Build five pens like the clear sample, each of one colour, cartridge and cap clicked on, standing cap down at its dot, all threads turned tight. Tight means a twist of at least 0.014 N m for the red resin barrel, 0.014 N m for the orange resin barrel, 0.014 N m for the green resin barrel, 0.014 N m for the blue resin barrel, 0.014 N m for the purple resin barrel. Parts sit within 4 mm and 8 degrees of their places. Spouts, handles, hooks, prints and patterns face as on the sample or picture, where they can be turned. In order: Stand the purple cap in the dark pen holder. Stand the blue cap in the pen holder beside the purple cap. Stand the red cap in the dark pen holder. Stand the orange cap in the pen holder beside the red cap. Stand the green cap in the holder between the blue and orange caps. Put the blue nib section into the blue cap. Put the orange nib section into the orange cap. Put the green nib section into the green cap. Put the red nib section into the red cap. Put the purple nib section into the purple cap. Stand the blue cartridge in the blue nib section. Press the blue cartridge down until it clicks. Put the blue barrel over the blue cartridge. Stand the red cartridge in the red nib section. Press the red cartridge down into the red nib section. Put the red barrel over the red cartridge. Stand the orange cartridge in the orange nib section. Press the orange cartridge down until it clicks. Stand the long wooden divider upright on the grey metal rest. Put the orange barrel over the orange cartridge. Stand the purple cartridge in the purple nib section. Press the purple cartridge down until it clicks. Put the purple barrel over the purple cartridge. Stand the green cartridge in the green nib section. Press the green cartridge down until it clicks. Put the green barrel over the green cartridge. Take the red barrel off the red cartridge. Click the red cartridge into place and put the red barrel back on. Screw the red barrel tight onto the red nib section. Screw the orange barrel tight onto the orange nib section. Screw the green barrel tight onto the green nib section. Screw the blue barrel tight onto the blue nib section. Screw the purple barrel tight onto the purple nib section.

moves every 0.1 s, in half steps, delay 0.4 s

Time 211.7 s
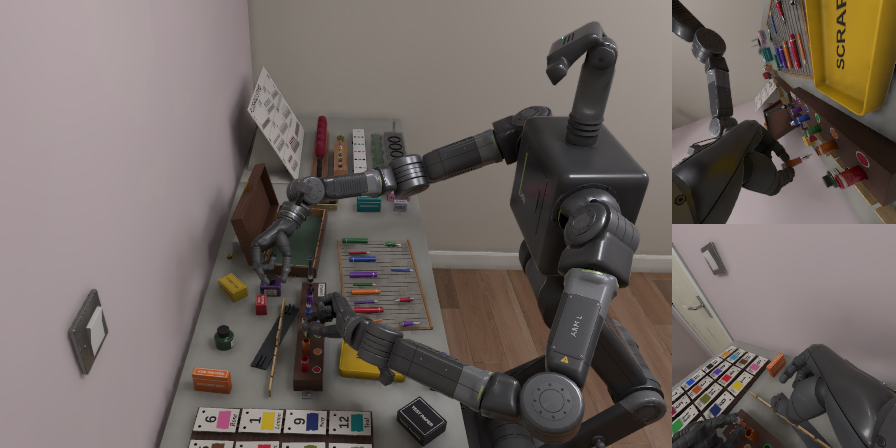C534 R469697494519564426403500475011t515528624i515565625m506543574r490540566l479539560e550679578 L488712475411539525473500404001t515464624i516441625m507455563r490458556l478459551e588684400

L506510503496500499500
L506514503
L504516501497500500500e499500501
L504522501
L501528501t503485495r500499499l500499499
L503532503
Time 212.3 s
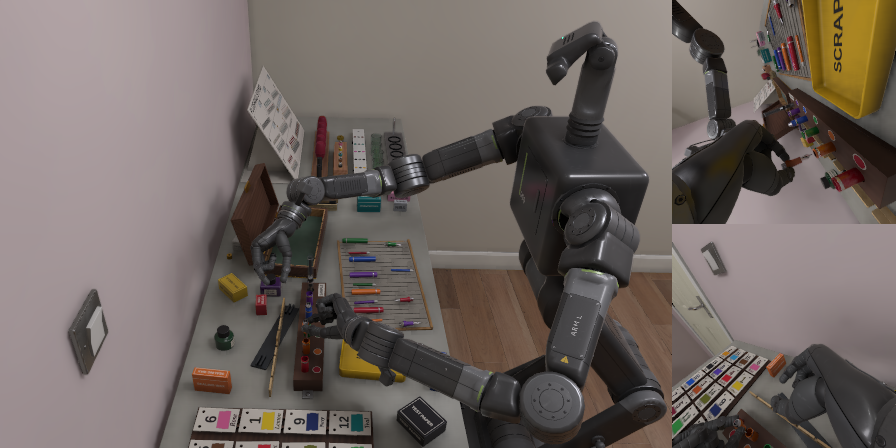C534 R469697494519564426403500475011t515528624i515565625m506543574r490540566l479539560e550679578 L489714475412540525473499404001t515464624i516441625m507455563r490458556l478459551e588684400

L501532501
L503524503
L501516501
L501506501
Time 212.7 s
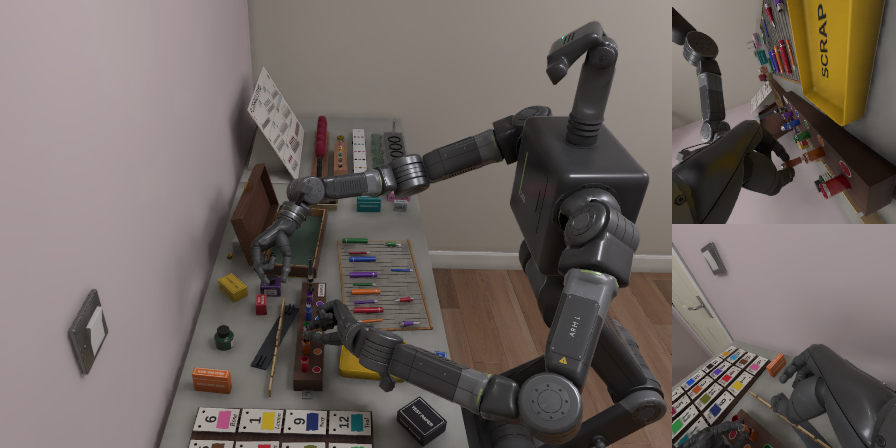C534 R469697494519564426403500475011t515528624i515565625m506543574r490540566l479539560e550679578 L489719475412540524473498404001t516464624i516441625m507455563r490458556l478458551e589687401

hold
hold
Lt501486495i502514495
Lt501494498i501506498
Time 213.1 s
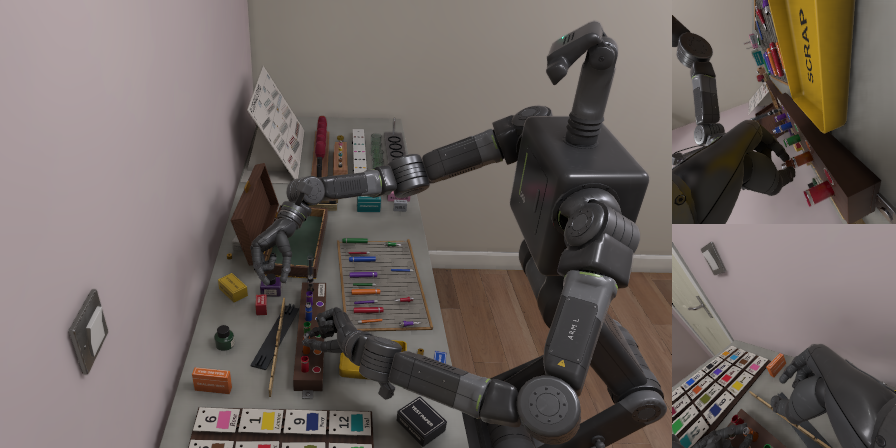C534 R469697494519564426403500475011t515528624i515565625m506543574r490540566l479539560e550679578 L489724475412540524473498404001t516464624i516441625m507455563r490457555l478458550e590689403

L501498501t501500500i500499500
Lt501501500
Lt501502500i500499500
Lt500502500i500498500
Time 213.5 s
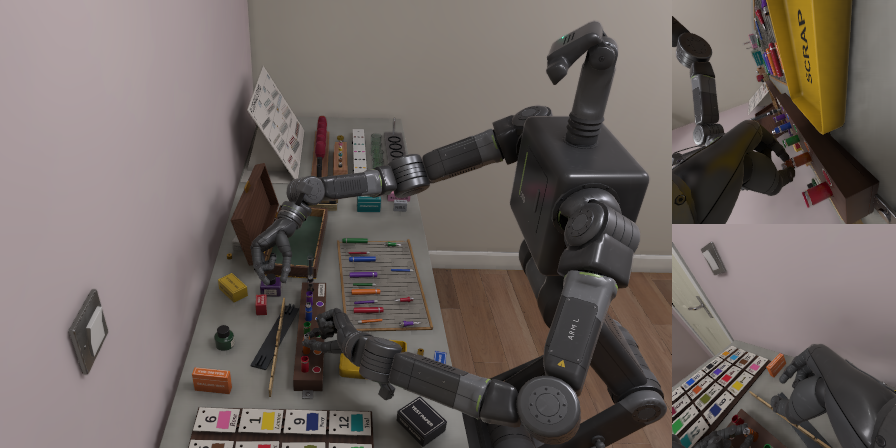C534 R469697494519564426403500475011t515528624i515565625m506543574r490540566l479539560e550679578 L489724475412540524473498404001t515464624i516440625m507455563r490457555l478458550e590689403

Lt500503500i500497500
hold
Lt500504500m500500503r500501502l500501501
Lm500502507r500502506l501502505
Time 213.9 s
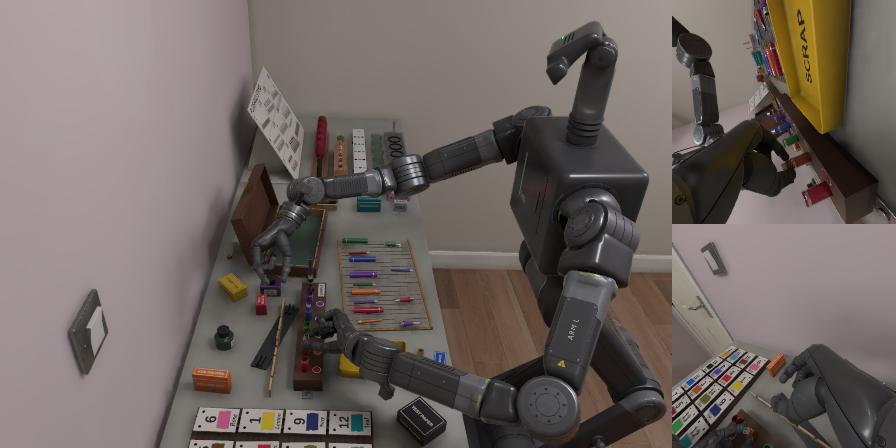C534 R469697494519564426403500475011t515528624i515565625m506543574r490540566l479539560e550679578 L489724475412540524473498404005t516467624i516438625m507455563r490457555l478458550e590689403

Lm500501504r500501505l501503505
L504494501i499499500m500502505r500501507l501502506
L504492501m500501504l500500503
L508486500r500501505l500500503
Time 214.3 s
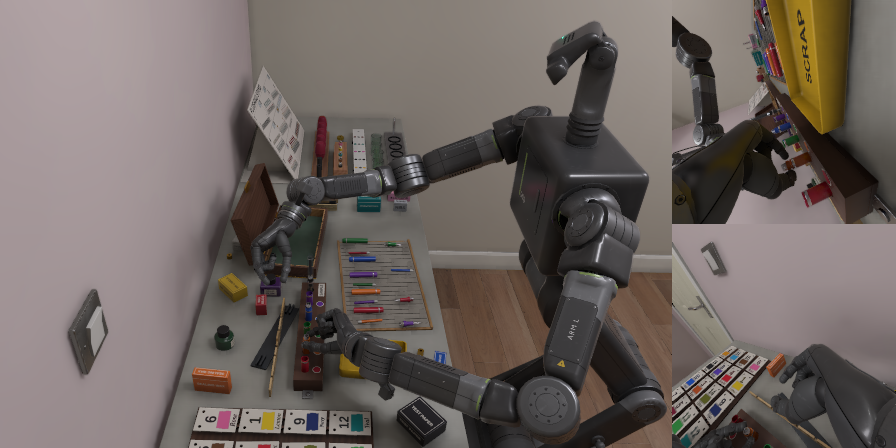C534 R469697494519564426403500475011t515528624i515565625m506543574r490540566l479539560e550679578 L489724475412540524473498404010t516470624i516436625m507456566r490459557l478459552e590689403

L511478500t499501500r500500502
L516468498m499499502r500500502
L520458497l501500501
L517464497
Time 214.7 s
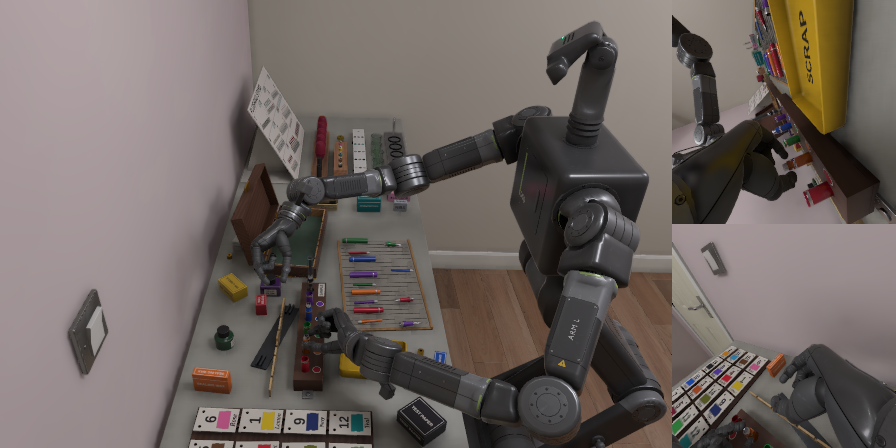C534 R469697494519564426403500475011t515528624i515565625m506543574r490540566l479539560e550679578 L490723475412540524473498404010t516471624i515434625m507458571r490460564l478461558e590689402

L510478498m500499502
hold
hold
hold
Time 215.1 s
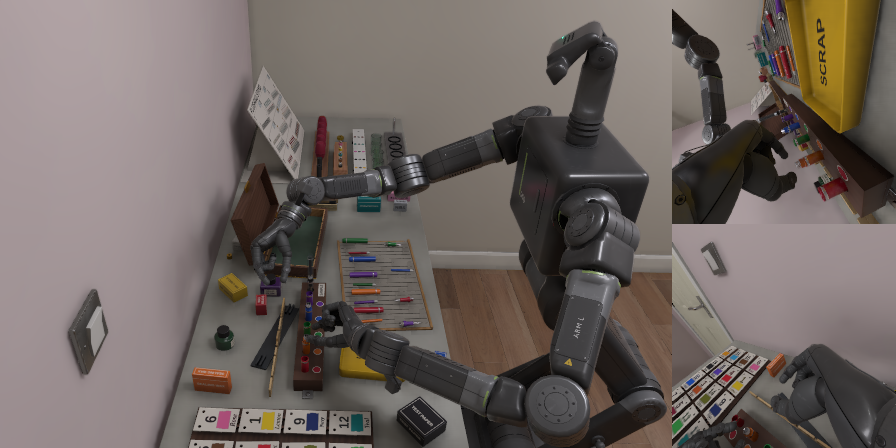C534 R469697494519564426403500475011t515528624i515565625m506543574r490540566l479539560e550679578 L493716474412540524473498404011t515472624i515434625m506457573r490460566l479461559e592684398

R506478506500498500500t500503500i500497500 L506484494e503486491
R512458514501494501500t500505499i500496499m500500499 L505472480e507478484
R529440536504484507500t500502500i500499500m500501500 L491460452e510478484
R549442561507474510500t500504499i500497499m500500499 L473464430e505488491
R565452585509466514500t500509498i501491498m500500498r500500498l500500498 L456468419e496496499
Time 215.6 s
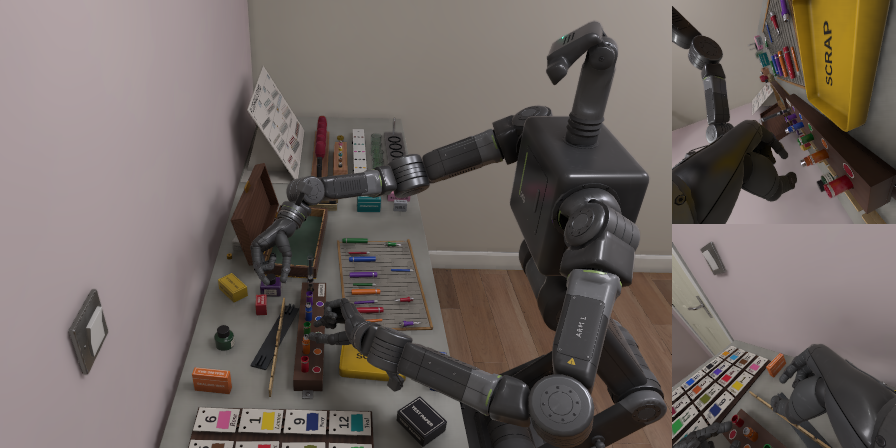C534 R469697494519564426403500475011t515529624i515565625m506543574r490540566l479539560e549679578 L493716474412540524473498404011t515472624i515434625m506456574r490460566l479461559e592683398

R574472596510460515500t500501500i500499500m500499500r499500500l500499500e517500586 L452480423e486502506
R578490600512456517500t500505499i501495499m500500499r500500499l500500499 L458488440
R578498600512454517500t499494502i499505502m500500502r500500501l500500501 L469492460
R580508599512456517500 L487496482
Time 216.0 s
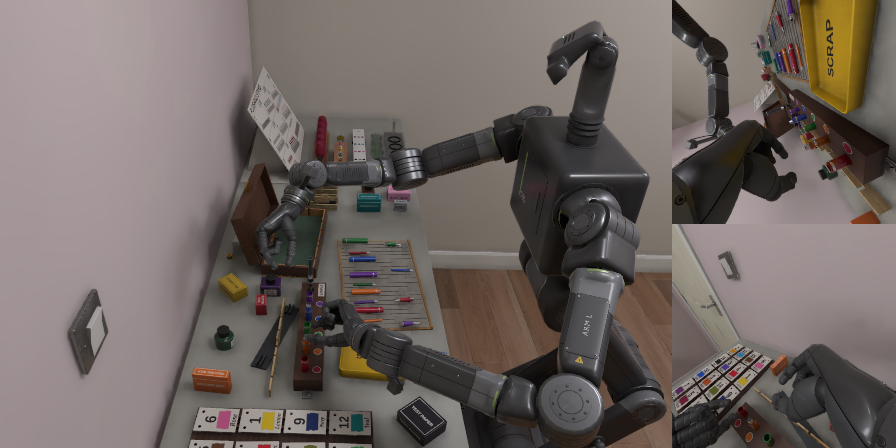C534 R476687502525568431407496463005t516533624i516562625m506544574r490540566l479539560e550677589 L490709463412540524473498404011t515472624i515434625m506456574r490460566l479461559e593680395

R580514599512456517500t500495501r500500501
R580522599512456514500t500498500
R580526599512456514500
R578530597512456514500
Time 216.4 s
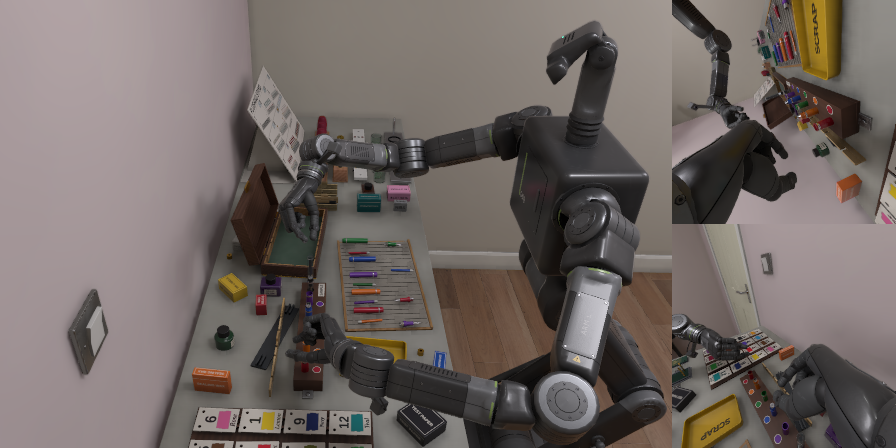C534 R491686522534576445422490439001t515535624i516559625m506543574r490540565l478539559e556678605 L482707452412540525472498404011t515472624i515434625m506456574r490460566l479461559e590681397

R578536595512456517500
R577540593510456515500
R577544590512458514500
R575550592512460514500e555498555
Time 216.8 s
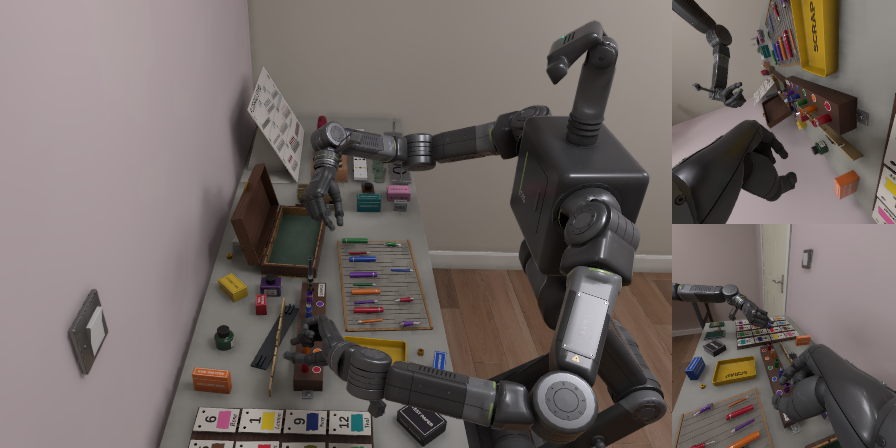C534 R506690541538584462443489418006t515532624i515562626m506543575r490540566l478539560e564680617 L482707452412540524473498404011t515472624i515434625m506456574r490460566l479461559e590681397

R575554589512462514500
R574562588512462514500
R570568581510464513500 L501498501
R562578574509466511500
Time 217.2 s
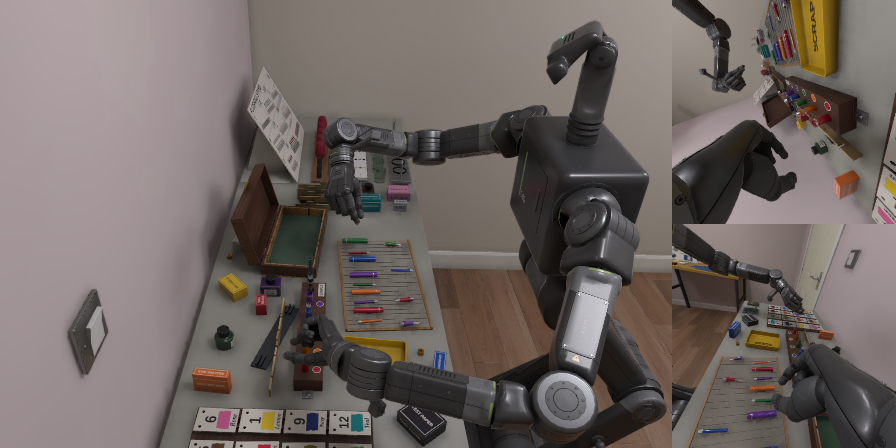C534 R520699560537590479470491405006t515532624i515562626m506543575r490540566l478539560e574681628 L482707452412540524473498404011t515472624i515434625m506456574r490460566l479461559e590681397

R555584564507470510500
R539582546507480507500
R523570528504488504500
R509540511
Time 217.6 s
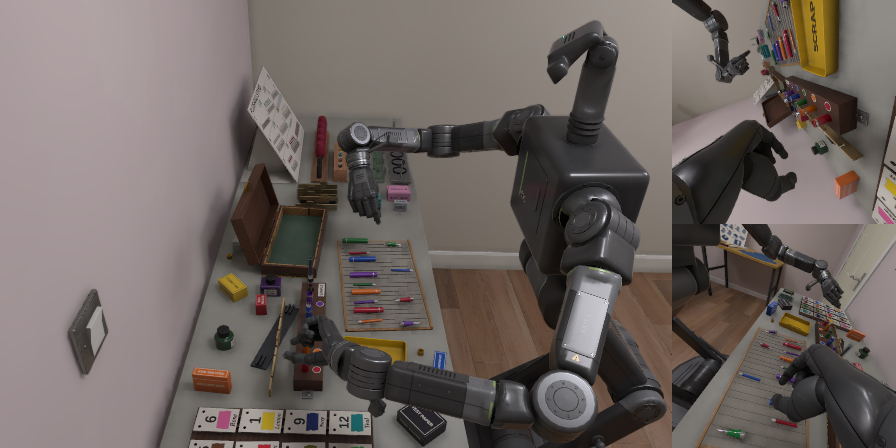C534 R534712577531595495495496400006t515532624i515562626m506543575r490540566l478539560e586681637 L482707452412540524473498404011t515472624i515434625m506456574r490460566l479461559e590681397

hold
hold
hold
hold
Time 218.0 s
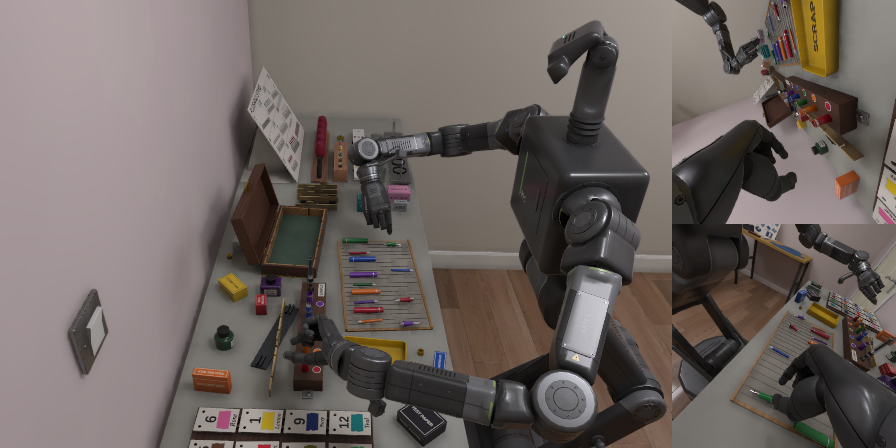C534 R541727586528596502508500400006t515532624i515562626m506543575r490540566l478539560e592684639 L482707452412540524473498404011t515472624i515434625m506456574r490460566l479461559e590681397

hold
R500498500 L500498497
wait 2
R500498500
hold
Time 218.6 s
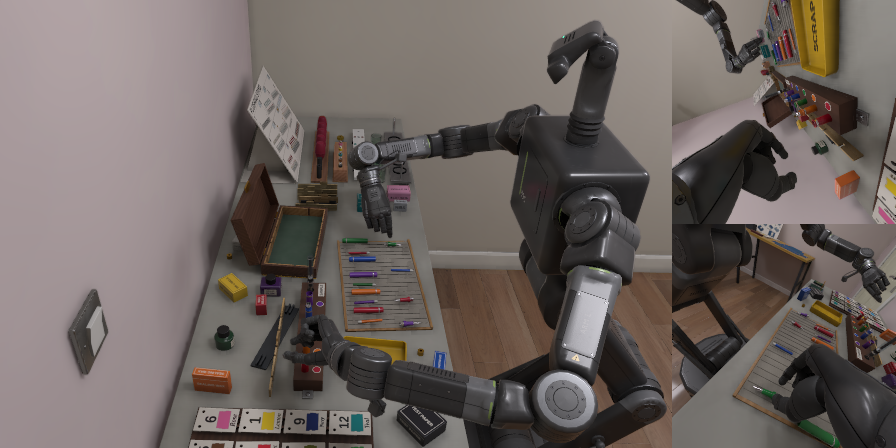C534 R541728586528596502508500400006t515532624i515562626m506543575r490540566l478539560e592684639 L482707452412540524473498404011t515472624i515434625m506456574r490460566l479461559e590681397

hold
R504518498
R506534497
R506542497
R503536500
R501528501501502501500
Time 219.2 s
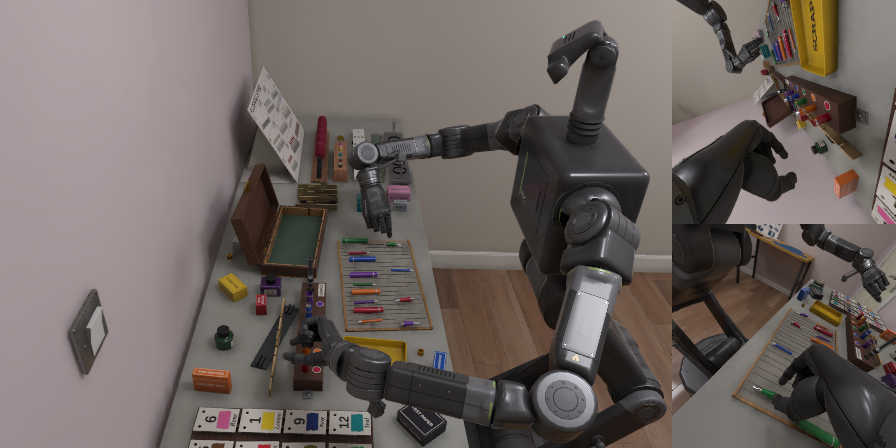C534 R540728586528596502508500400006t515532624i515562626m506543575r490540566l478539560e592684639 L482707452412540524473498404011t515472624i515434625m506456574r490460566l479461559e590681397

R500518500
R500508500
hold
hold
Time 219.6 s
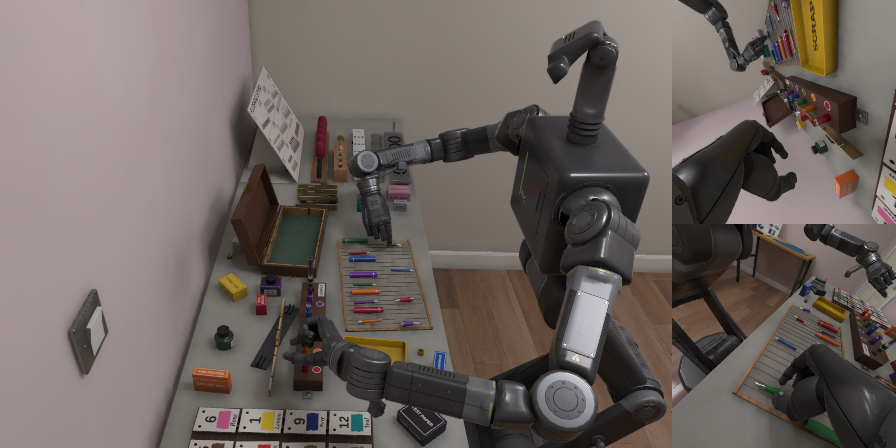C534 R541736585528596502507500400006t515532624i515562626m506543575r490540566l478539560e593687638 L482707452412540524473498404011t515472624i515434625m506456574r490460566l479461559e590681397

Rt500503500i500496500
Rt500505500i501494500
Ri501493500
Rt500503499i501495498
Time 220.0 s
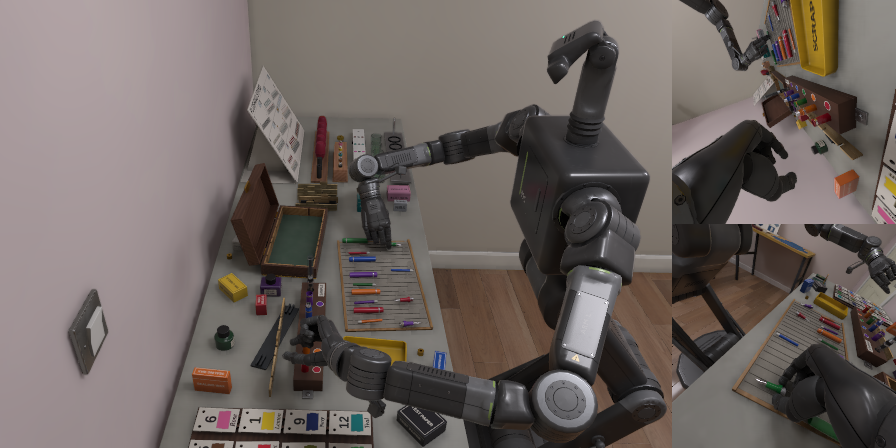C534 R541737585527596502507500400006t515532624i515562626m506543575r490540566l478539560e593687637 L482707452412540524473498404011t515472624i515434625m506456574r490460566l479461559e590681397

R503500500t501510497i502490496m500500498r500500498l501500499
Rt502516494i503484493m500500497r500500497l501500497
Rt502519493i503483493
Rm500500497r500500497
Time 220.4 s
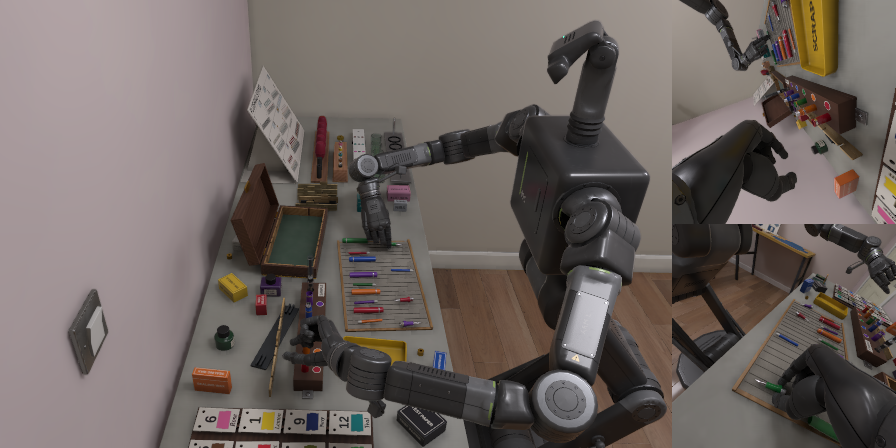C534 R541737585527596502507500400003t515533625i516559627m506543575r490540566l478539560e593687638 L482707452412540524473498404011t515472624i515434625m506456574r490460566l479461559e590681397

Rm500500497r500500497l501500498
Rm500500497l501501498
Rt503517494m500500497r500500497l501501498
Rm500500497l500500498
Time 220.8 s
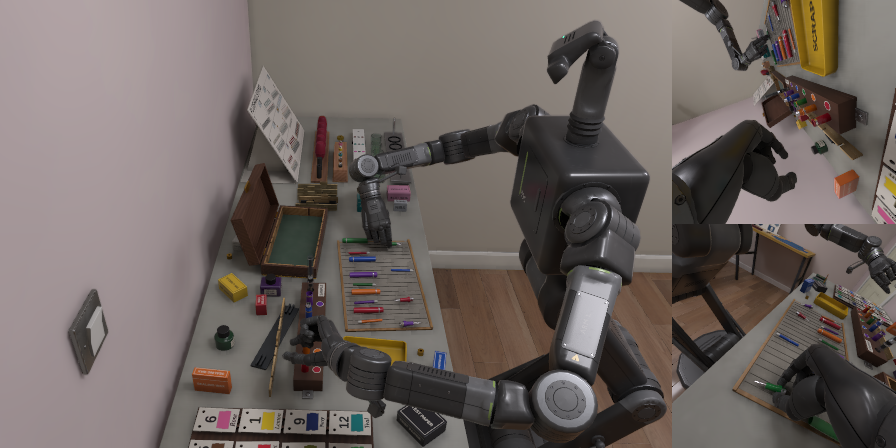C534 R541737585527596502507500400001t515534624i517557625m506543572r490540563l479539557e593687638 L482707452412540524473498404011t515472624i515434625m506456574r490460566l479461559e590681397

R500488497499500501500m500500497r500501497l500500498
R497470489499500504500
R489448471500500514500m500500497r500501498l500501498
R478434442499500527500
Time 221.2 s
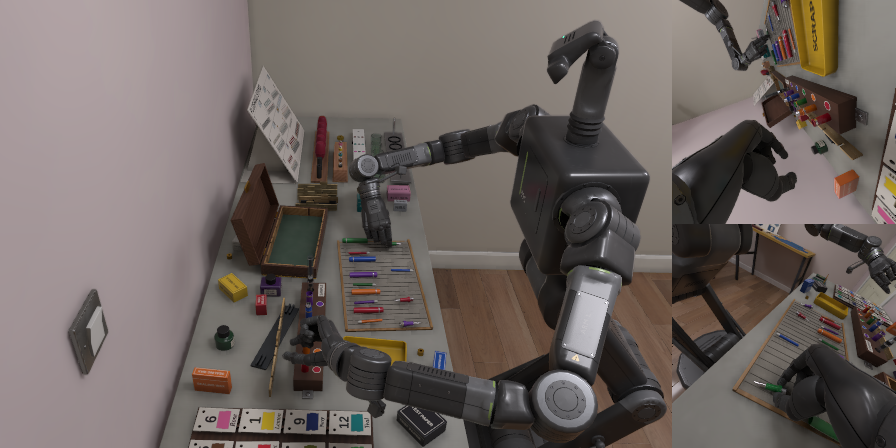C534 R541737585527596502507500400002t515534624i517557625m506544568r490540560l479540554e593687638 L482707452412540524473498404011t515472624i515434625m506456574r490460566l479461559e590681397

R470432419498502537500
R464440402497502541500t504518494m500501498r499501499l500501499
R463450398498502542500
R458458393498502545500e460514467
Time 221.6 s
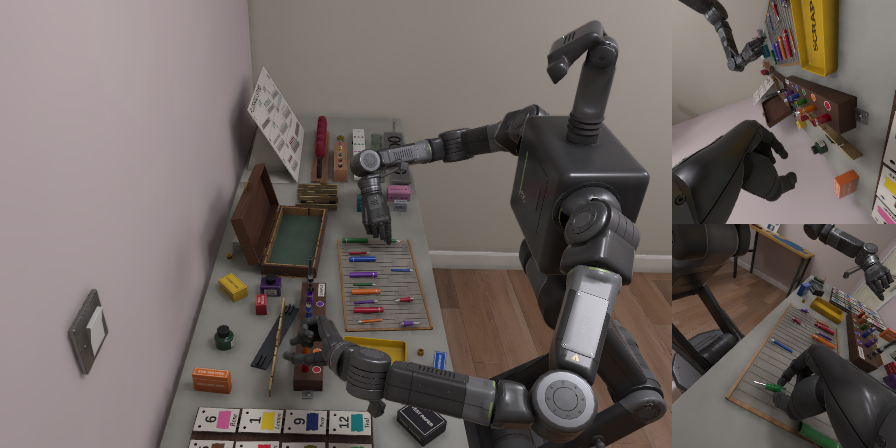C534 R538729580518598502507501400002t515534624i517557625m507544564r491541557l479541552e592686638 L482707452412540524473498404011t515472624i515434625m506456574r490460566l479461559e590681397

R457466392498502548500r500502499
R457470392498502548500
R457472392498502548500
R457478392498502548500
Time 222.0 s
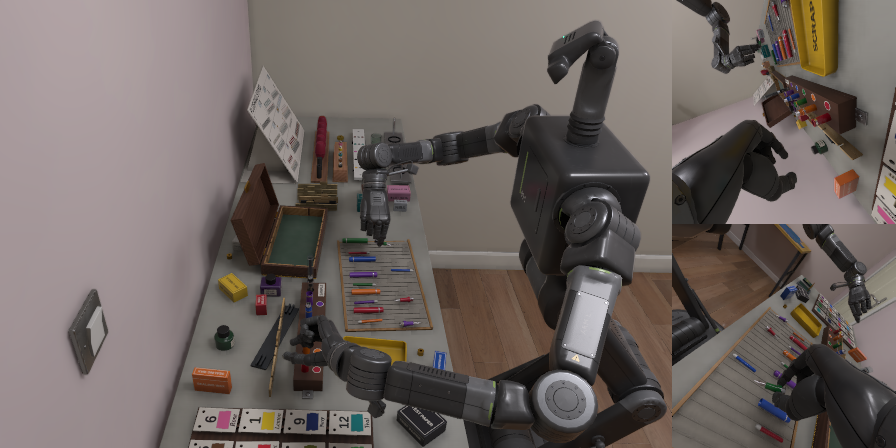C534 R529719560490599501505501400002t516534624i517557625m507545563r490542556l478542551e586688633 L482707452412540524473498404011t515472624i515434625m506456574r490460566l479461559e590681397

R455482393498502548500
R452484391497502550500
R450488394498502548500
R450492394498502548500
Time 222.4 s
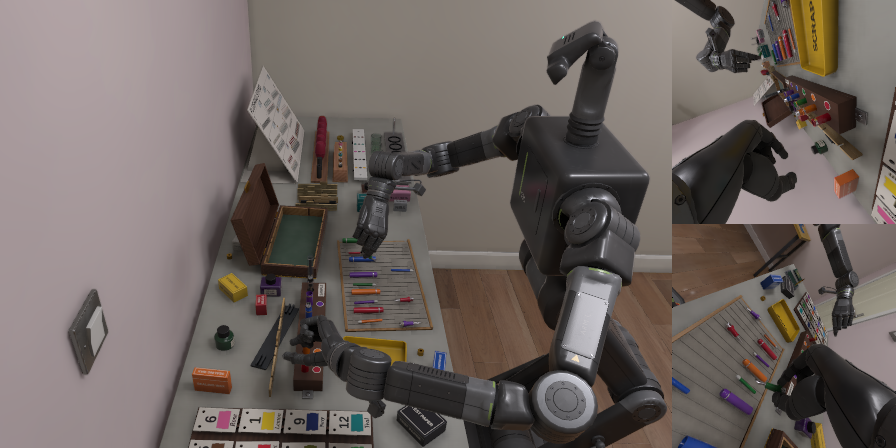C534 R519714538459591501503502400002t516534624i517557625m507545563r490543556l478542551e577693622 L482707452412540524473498404011t515472624i515434625m506456574r490460566l479461559e590681397

R448496395498502548500
R447498396498502548500
R444502399500502547500
R443508404499502544500
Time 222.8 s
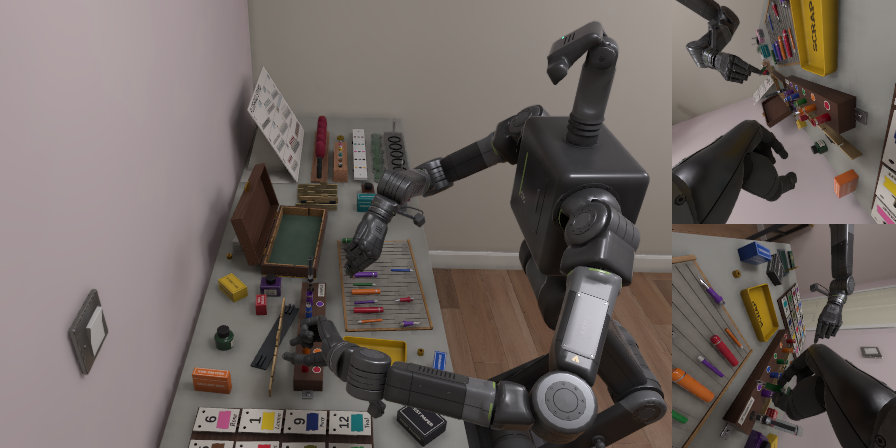C534 R508710516432573500501501400002t516534624i517557625m507545563r490543556l478542551e571699605 L482707452412540524473498404011t515472624i515434625m506456574r490460566l479461559e590681397

R447512422499502535500
R455516449499502524500
R467516474500500514500
hold
